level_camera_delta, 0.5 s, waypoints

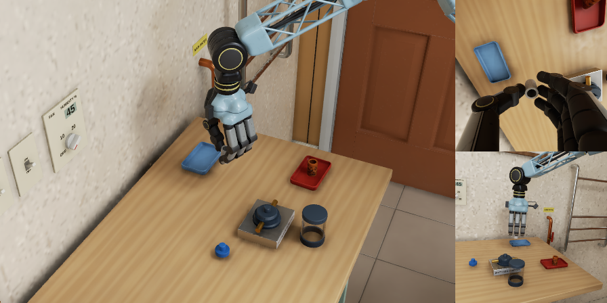R -6 960 1270, -1 100 1, 70 1 -72, 21, tips 0 -23 175, 30 19 177, 0 22 179, -30 18 177. Camera 1083, 0 61 79, 100 0 0

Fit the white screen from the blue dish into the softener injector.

R568491388499500499486t500504499i500500500m500494499r500500500
